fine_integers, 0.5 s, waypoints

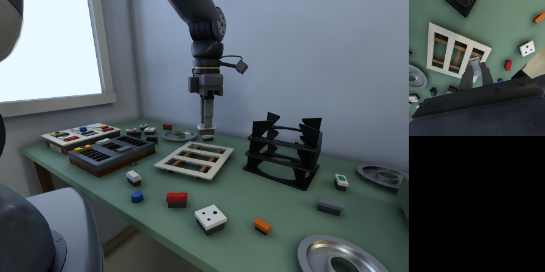R 462 167 958, 0 -1 -100, -32 -95 1, 21. Base. Camera 181 -241 1085, 53 79 -32, 83 -56 1
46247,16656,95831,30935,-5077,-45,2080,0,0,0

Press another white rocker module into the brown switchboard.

38147,34790,94631,31433,1264,-96,1280,-25,11,2
